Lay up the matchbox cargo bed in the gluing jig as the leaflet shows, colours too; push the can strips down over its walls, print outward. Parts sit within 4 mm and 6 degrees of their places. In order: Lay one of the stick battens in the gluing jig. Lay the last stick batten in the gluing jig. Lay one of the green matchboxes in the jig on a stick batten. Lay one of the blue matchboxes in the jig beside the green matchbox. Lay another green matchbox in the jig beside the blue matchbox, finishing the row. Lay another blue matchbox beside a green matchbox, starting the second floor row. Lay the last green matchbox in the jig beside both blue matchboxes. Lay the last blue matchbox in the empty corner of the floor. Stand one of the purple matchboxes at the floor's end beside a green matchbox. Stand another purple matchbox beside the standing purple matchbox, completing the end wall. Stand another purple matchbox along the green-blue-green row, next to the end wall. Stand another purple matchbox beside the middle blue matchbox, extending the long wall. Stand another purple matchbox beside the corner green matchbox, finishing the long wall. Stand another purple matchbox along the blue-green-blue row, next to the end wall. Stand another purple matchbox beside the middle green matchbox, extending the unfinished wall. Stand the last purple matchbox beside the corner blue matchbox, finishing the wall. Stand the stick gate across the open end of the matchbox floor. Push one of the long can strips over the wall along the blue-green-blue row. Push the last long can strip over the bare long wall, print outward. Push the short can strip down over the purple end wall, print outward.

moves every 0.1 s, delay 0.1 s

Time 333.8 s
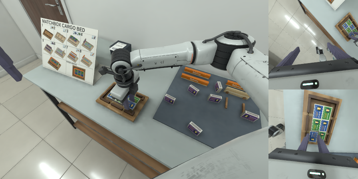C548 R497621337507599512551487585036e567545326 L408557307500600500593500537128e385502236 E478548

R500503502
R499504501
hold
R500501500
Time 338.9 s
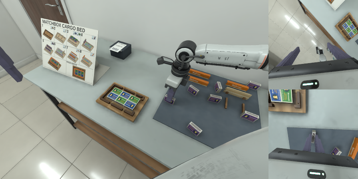C548 R548625347500600500559500581014e610542308 L408558307500600500593500537128e385502236 E478548

R499471501
R495465502500502500500
R482470504500509500500
R467480507500517500500
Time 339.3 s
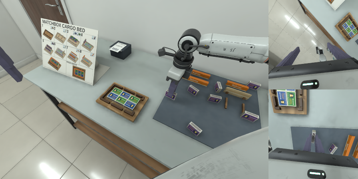C548 R547613347500600500560500580014e611539308 L408558307500600500593500537128e385502236 E478548

R457490510500523500500e466496524
R453497511500527500500e459498525
R451500512500528500500e456499523
R450501511500528500500e454500520
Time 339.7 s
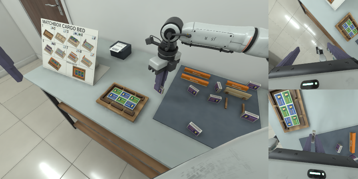C548 R532608351500600500580500560014e597538317 L408558307500600500593500537128e385502236 E478548

R450500511501529500500e454501516
R451500512501529500500
R451500512501528500500
R451500511501528501500
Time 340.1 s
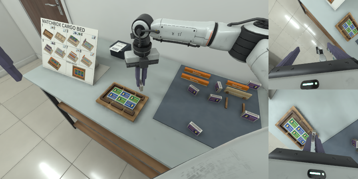C548 R507607357501600500599499515014e575538325 L408557307500600500593500537128e385502236 E478548

R451500511501529501500
R452500512501528501500
R454500511501526500500
R459501510501524500500
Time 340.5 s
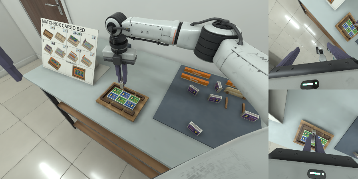C548 R488607361500600500597500477014e552538326 L408558307500600500593500537128e385502236 E478548

R472506507501516501500
R486510505501507501500
R496508503
hold
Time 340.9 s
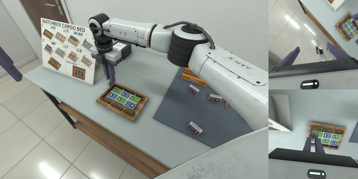C548 R473610365500600500586500449014e535539323 L408558307500600500593500537128e385502236 E478548

hold
hold
hold
hold
hold
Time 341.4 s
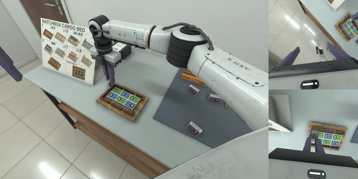C548 R473610365500600500586500449014e535540322 L408558307500600500593500537128e385502236 E478548

R500504501
R500508501
R500511501
R500511501
R500510501
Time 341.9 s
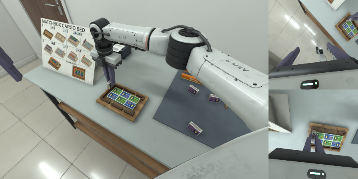C548 R473613365500600500586500449014e534541322 L408558307500600500593500537128e385502236 E478548

R500508500
R500506500
R500504500
R501502499
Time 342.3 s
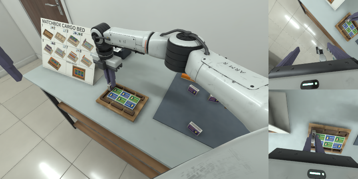C548 R473617365500600500586500449014e534543322 L408558307500600500593500537128e385502236 E478548

R502500499
R502500499500501500500
R501501500
R500504500
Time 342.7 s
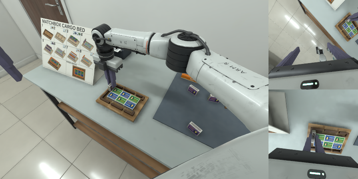C548 R473618365500600500586500449014e535543322 L408558307500600500593500537128e385502236 E478548

R500505500
R500505500
R500505500
R500505501
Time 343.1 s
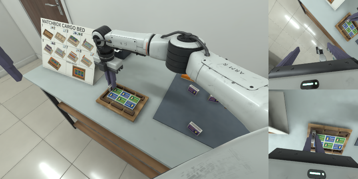C548 R473619365500600500586500448014e535544322 L408558307500600500593500537128e385502236 E478548

hold
R500501501
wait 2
R500501501500500500505
hold
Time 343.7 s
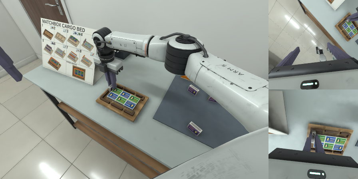C548 R473621365500600500586500449014e534545322 L408558307500600500593500537128e385502236 E478548

hold
hold
R500495500
R500486500
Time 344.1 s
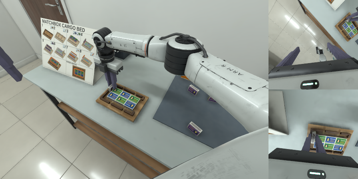C548 R473621365500600500586500449019e534545322 L408558307500600500593500537128e385502236 E478548

R508482500500497500500
R523483499500493500500
R537487499500490500500
R547494499499486500500
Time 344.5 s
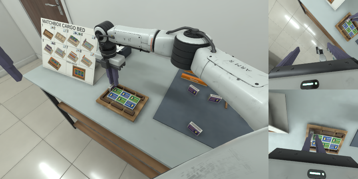C548 R478614365500600500588500453019e541542324 L408558307500600500593500537128e386502236 E478548

R550499499499484500508
R551500498499484500500
R552500498500484500500
R552500499500484500500
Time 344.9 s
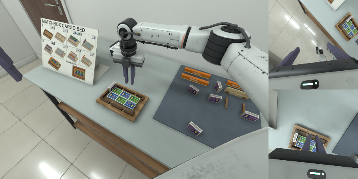C548 R500613365500600500597500474019e565541326 L408558307500600500593500537128e385502236 E478548

R551501499499484499500
R551501498499484499500
R551500498499484499500
R551500499499484500500
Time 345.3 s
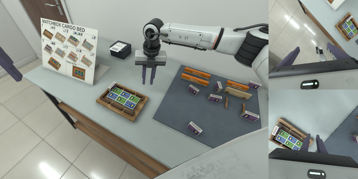C548 R523613364500600501600500499027e586540322 L408558307500600500593500537128e385502236 E478548

R551500499499484500500
R551500499500484500500
R551500499500484499500
R552500499500484499500
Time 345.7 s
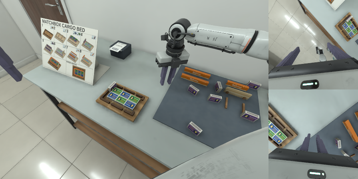C548 R546613363499600500597501524027e603540314 L408558307500600500593500537128e385502236 E478548

R551500499500484500500
R551500499500484500500e525493478
R549503499500485499500
R545506499500486499500
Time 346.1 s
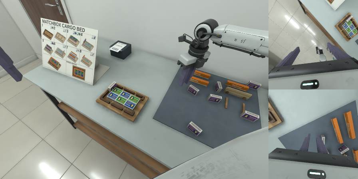C548 R569613363499600500588500547027e615538304 L408558307500600500593500537128e385502236 E478548

R533511499499490500500
R517514500
R506513500500499499500
R501506500
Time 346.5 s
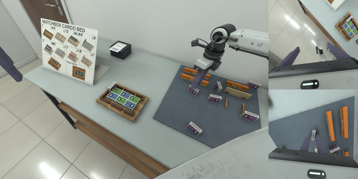C548 R583618362499600500581501559027e620538298 L408558307500600500593500537128e385502236 E478548

hold
hold
hold
hold
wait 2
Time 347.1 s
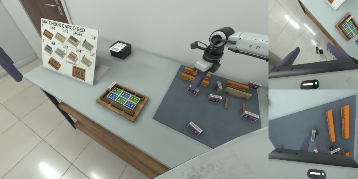C548 R583619362500600500581500559027e620539298 L408558307500600500593500537128e385502236 E478548

R500506500
R500511500
R500513500
R499512500
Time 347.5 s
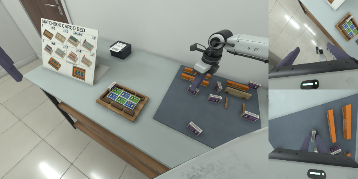C548 R583622362500600500581500559027e620539298 L408558307500600500593500537128e385502236 E478548

R499507500
R500502500
hold
R501500500500500500485
hold
R500500500
hold
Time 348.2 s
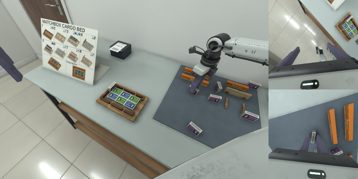C548 R583625362500600500581500559027e619540299 L408558307500600500593500537128e385502236 E478548

hold
hold
hold
hold
R500491500
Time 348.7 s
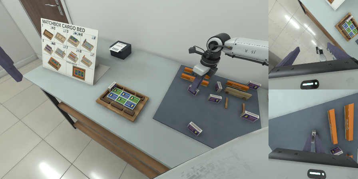C548 R583625362500600500581500559014e619540299 L408558307500600500593500537128e385502236 E478548

R499480500
R498470500
R494464500500501500500
R479470498500505500500
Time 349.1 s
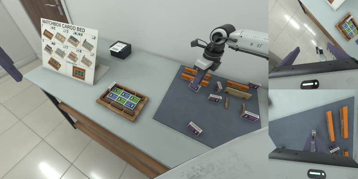C548 R582615362500600500581500559014e620538298 L408558307500600500593500537128e385502236 E478548

R463481497500510500500
R452492497499513500500
R448498496499515500500
R447501495500516500500e476500522
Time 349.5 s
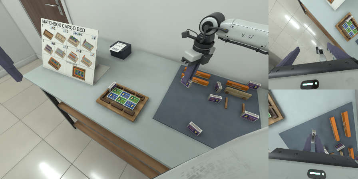C548 R565607361500600500589500545014e616538303 L408558307500600500593500537128e385502236 E478548

R448501496500516501500e474498522
R447500496500515501500
R447500496500515500500
R447500496500516500500
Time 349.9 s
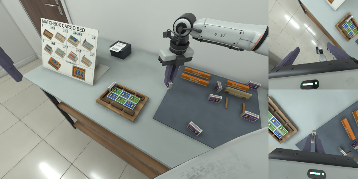C548 R542607359500600500597500523014e604537313 L408558307500600500593500537128e385502236 E478548

R448500496500516501500
R448500496500515501500
R448500496500515500500
R447500496501516500500
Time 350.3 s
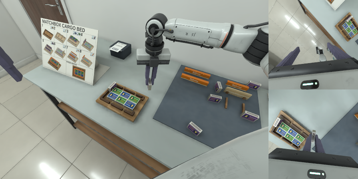C548 R518607358500600499600500499014e587538322 L408558307500600500593500537128e385502236 E478548

R447500496501516500500
R448500496500515501500
R448500496500515501500
R447500496501515500500
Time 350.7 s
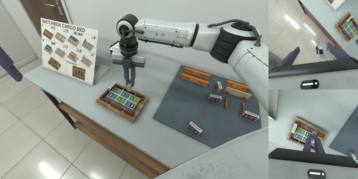C548 R495607356500600499597500475014e567539326 L408558307500600500593500537128e385502236 E478548

R448500496501515500500
R451500496501515501500
R456501497501513501500
R469505498500508501500
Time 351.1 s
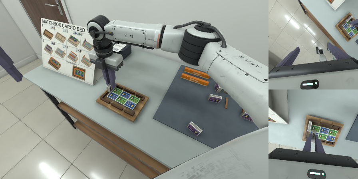C548 R472608354500600500589500454014e544540325 L408558307500600500593500537128e385502236 E478548

R484509499500504500500
R494508500
hold
hold
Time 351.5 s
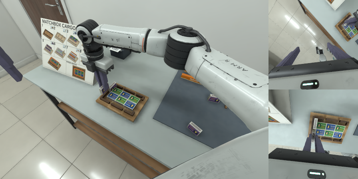C548 R466611354501600500586499449014e533541322 L408558307500600500593500537128e385502236 E478548

hold
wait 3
R500504500
R500508500
R500511500
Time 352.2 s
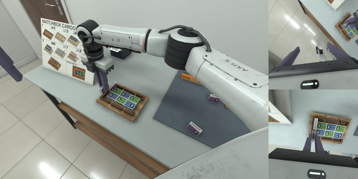C548 R466611354500600500586500449014e534541322 L408558307500600500593500537128e385502236 E478548

R500512500
R501511500
R501508501
R500505501
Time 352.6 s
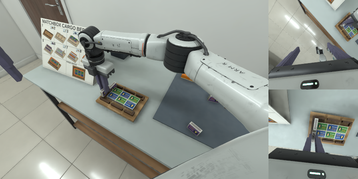C548 R466616354500600500586500449014e533544322 L408558307500600500593500537128e385502236 E478548

R500503500
R502502499
R503501499
R502501500
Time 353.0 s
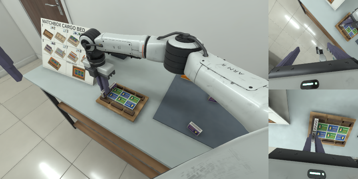C548 R466618354500600500586500449014e534544322 L408558307500600500593500537128e385502236 E478548

R501502500
R500504500
R500505500
R500505500
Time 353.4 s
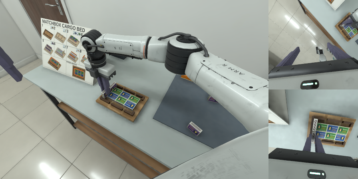C548 R467619354500600500586500449014e534545322 L408558307500600500593500537128e385502236 E478548

R500505500
R500504501
R499502501
hold
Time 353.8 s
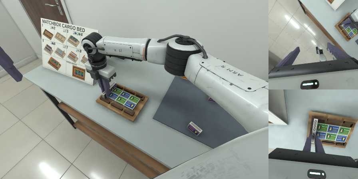C548 R467621354500600500586500449014e534546322 L408558307500600500593500537128e385502236 E478548

hold
R500500501500500500505
hold
hold
hold
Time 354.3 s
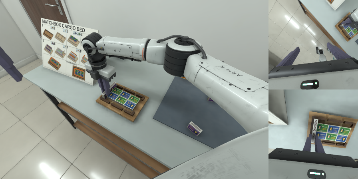C548 R467621354500600500586499449015e534546321 L408558307500600500593500537128e385502236 E478548

R500499500
R500491500
R502483499500499500500
R515481493500495500500
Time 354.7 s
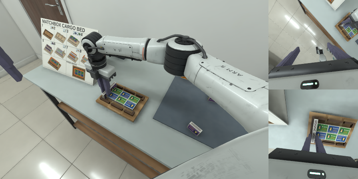C548 R467619354500600500586500449019e534545322 L408558307500600500593500537128e385502236 E478548

R530485486500491500500
R541492482500487500500e552493511
R547498479499485500508
R549500478499484500500
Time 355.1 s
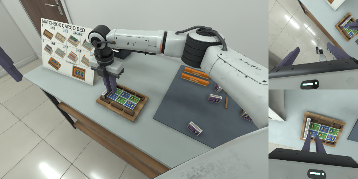C548 R478613349500600501592500460019e550542326 L408558307500600500593500537128e385502236 E478548

R549501477499483499500
R549501477499483499500
R550502477499483499500
R550502478499483499500
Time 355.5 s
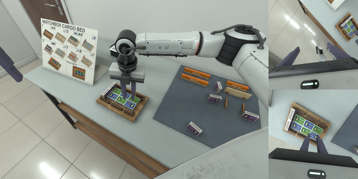C548 R499613339500600501599501484027e573541325 L408558307500600500593500537128e385502236 E478548

R549501478499483499500
R549501477499483499500
R550501477499483499500
R550501478499483500500
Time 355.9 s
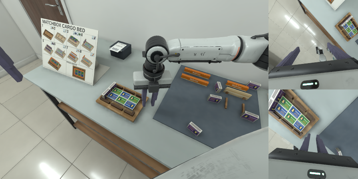C548 R518613331500600501600500507027e595541318 L408558307500600500593500537128e385502236 E478548

R549500478499484500500
R549500478499484499500
R548501478499483499500
R548501478499483499500
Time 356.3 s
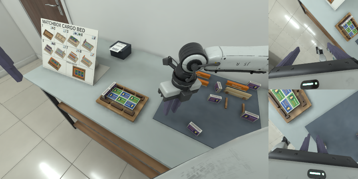C548 R540613321499600501595501532027e616539303 L408558307500600500593500537128e385502236 E478548

R548501478499484499500
R545504480500485499500
R539508483500487499500
R524512489499492500500
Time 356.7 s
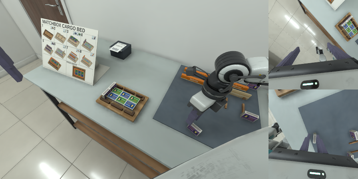C548 R563614310500600501582500557027e631536280 L408558307500600500593500537128e385502236 E478548

R510515495
R503510499
hold
R500500500
